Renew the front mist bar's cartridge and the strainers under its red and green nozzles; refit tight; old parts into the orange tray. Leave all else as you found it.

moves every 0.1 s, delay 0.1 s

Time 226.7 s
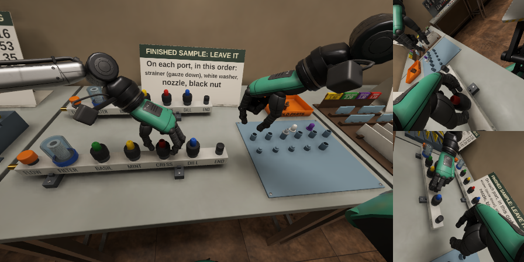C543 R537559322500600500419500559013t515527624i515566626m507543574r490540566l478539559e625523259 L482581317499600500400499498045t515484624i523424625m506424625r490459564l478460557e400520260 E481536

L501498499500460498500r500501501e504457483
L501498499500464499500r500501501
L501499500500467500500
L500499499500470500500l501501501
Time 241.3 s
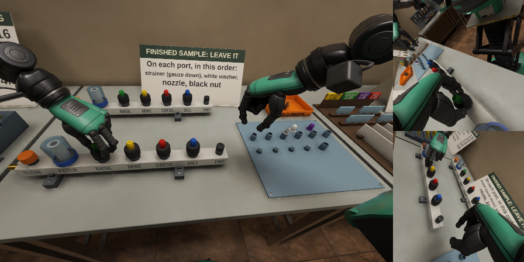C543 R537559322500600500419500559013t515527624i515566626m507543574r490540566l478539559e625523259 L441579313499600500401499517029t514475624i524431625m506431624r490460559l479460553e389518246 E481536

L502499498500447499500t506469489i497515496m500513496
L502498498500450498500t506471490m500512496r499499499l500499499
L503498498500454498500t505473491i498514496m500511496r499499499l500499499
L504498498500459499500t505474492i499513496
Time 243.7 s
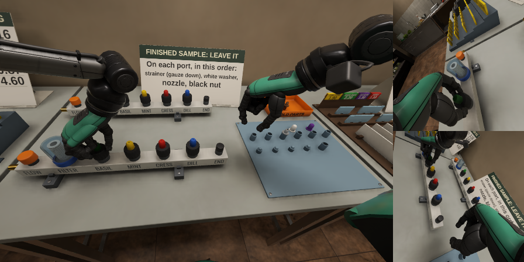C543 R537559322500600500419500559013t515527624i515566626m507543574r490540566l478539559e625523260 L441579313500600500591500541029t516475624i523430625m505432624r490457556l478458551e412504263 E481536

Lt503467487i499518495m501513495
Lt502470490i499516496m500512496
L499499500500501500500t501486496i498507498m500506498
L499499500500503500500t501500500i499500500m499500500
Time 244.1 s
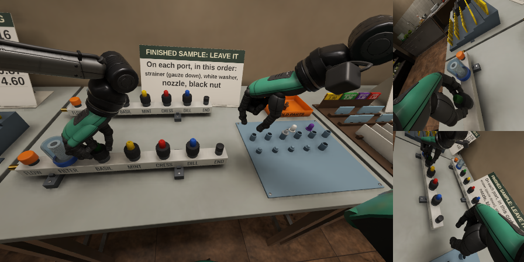C543 R537559322500600500419500559013t515527624i515566626m507543574r490540566l478539559e624523260 L441579313500600500591500541029t516475624i524431625m506432625r490457556l478458551e413504263 E481536

L499499500501507500500t500501500i499499500m500499500
L500499500501511500500t500501500i500498500m500498500
L500500500500519500500t499501500i500497500m500497500
L500500500500528500500t500502500i500496500m500496500
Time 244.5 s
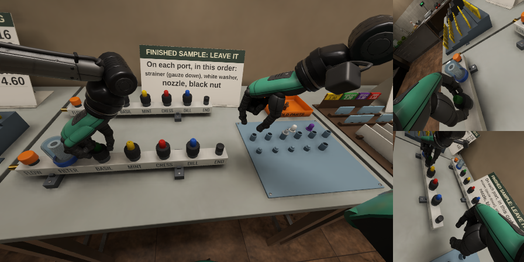C543 R537559322500600500419500559013t515527624i515566626m507543574r490540566l478539559e625523260 L441579313500600500596500528034t517478624i523428625m505430625r490457556l478458551e412503262 E481536

L501500500500537500500t499507499i500493500m500493500r500500503l500502504e486491484
L501499499500546500500t499505500i500496500m501496500r500501504l500501503
L500500498500551500500t499503500i500499500r500502507l501502506e472494470
L500500498501552499500t499500500m501500500r500501504l501501504
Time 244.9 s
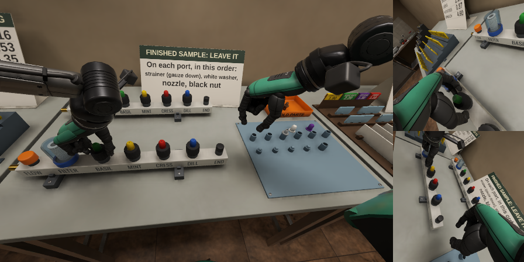C543 R537559322500600500419500559013t515527624i515566626m507543574r490540566l478539559e624523259 L441579313500600500595500469046t516484624i523422625m506424625r490458559l478460554e406500256 E481536

L501499499501552499500r500499503l500500503e468505463
L501499500501552500500t500499500r500500502l500500502
L501500499501552499500r500500502
L501500499501552499500e468529460
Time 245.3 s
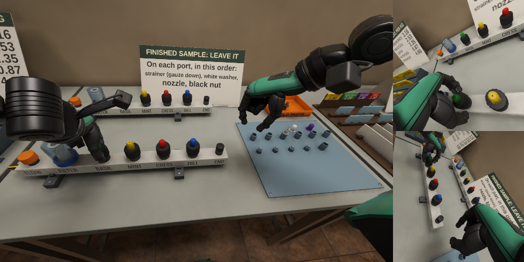C543 R537559322500600500419500559013t515527624i515566626m507543574r490540566l478539559e625523259 L441579313500600500546500411044t515483624i523423625m507424625r490459564l478461558e392502240 E481536

L500499500501549499500r500501501l501500501
L499499500501544499500r500501501
L499499501501541499500
L499499502501540499500r500500501
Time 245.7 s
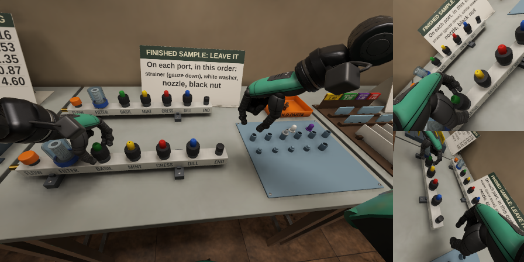C543 R537559322500600500419500559013t515527624i515566626m507543574r490540566l478539559e625523260 L441579313500600500478500402044t515483624i523423625m507424625r490460565l479461559e382512226 E481536

L499500502501540500500e493526500
Re500500500 L498500501501541500500e494535507
L498501500500544500500e498533514
L498500500500548500500
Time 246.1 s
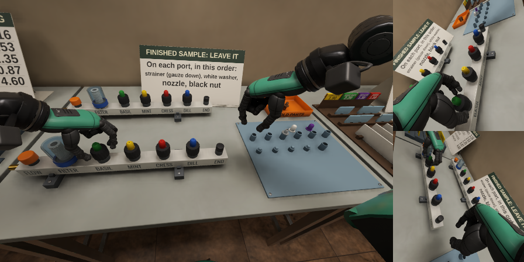C543 R537559322500600500419500559013t515527624i515566626m507543574r490540566l478539559e625523260 L441579313500600500426500433044t515483624i523423625m507424625r490459566l479461559e379522225 E481536

L500501501500551500500
L501500501501552500500
L501500500501552500500
L500500500500552501500e524501542
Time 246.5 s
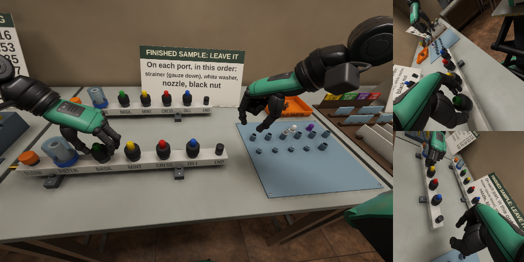C543 R537559322500600500419500559013t515527624i515566626m507543574r490540566l478539559e624523259 L441579313500600500400500502044t515483624i523423625m507424625r490459566l479461559e383530238 E481536

L500500500500552501500
L500500500500553501500e530493538
L499501500501553501500
L499500501501552502500e529493528
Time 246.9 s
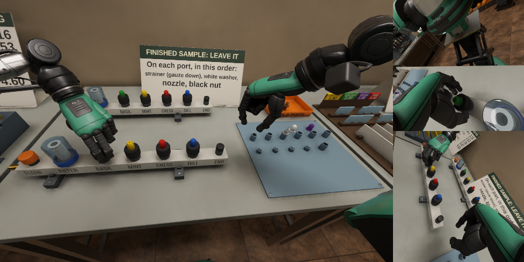C543 R537559322500600500419500559013t515527624i515566626m507543574r490540566l478539559e625523259 L441579313501600500430501572044t515483624i523423625m507424625r490459566l479461559e393530255 E481536

L500500500501552502500e529482524
L499499500500543502500e524476516
L498499500500523502500
L499500500500507501500
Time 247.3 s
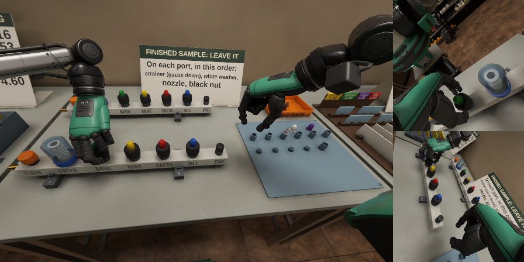C543 R537559322500600500419500559013t515527624i515566626m507543574r490540566l478539559e624523259 L441579313501600500490500599044t515483624i523423625m507424625r490459566l479461559e404524265 E481536

L499500500
hold
hold
hold
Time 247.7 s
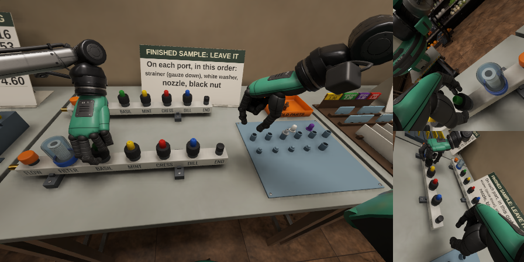C543 R537559322500600500419500559013t515527624i515566626m507543574r490540566l478539559e625523259 L441579313500600500492500600044t515483624i523423625m507424625r490459566l479461559e406523266 E481536

L500499500500499500500t500495500i501505500m500505500
L500500500500497500500t500490500i501510500m500510500
L500500500500492500500t500495500i500502500m500502500
L500500500500487500500t501481495i499507498m499507497r500500498l500500498e495498495
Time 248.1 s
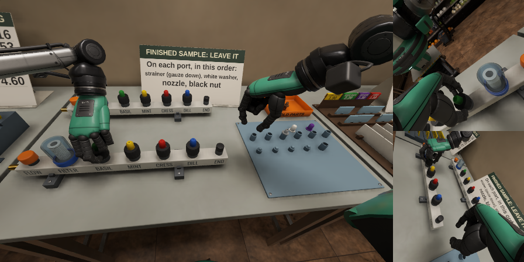C543 R537559322500600500419500559013t515527624i515566626m507543574r490540566l478539559e624523259 L441579313500600500488500599033t515478625i524430625m507430625r490459566l479461559e405523265 E481536

L500500499500478500500t504466488i498514496m499514494r500500497
L499499499500470500500t505457481i498520493m499519492l500500497
L500499498500460500500t506459482m500517493r500500497e479502482
L500499498500451500500t507457481i497522493m500519493r500500497l501499498
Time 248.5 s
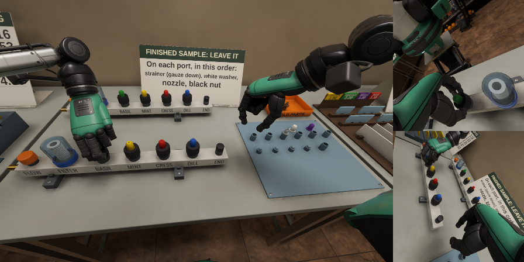C543 R537559322500600500419500559013t515527624i515566626m507543574r490540566l478539559e624523259 L441579313500600500454500589029t513475624i524431625m506432624r490460563l479461557e402524262 E481536

L500499498500448499500t507458480l501499498e470498467
L500499498500447499500t508457480m499520492r500500497l501499498
L501499498500447499500t508459482i496520494m499518493l500500498e472495459
L501499498500447499500t509463484i496518494m499517493r500499497l500500498
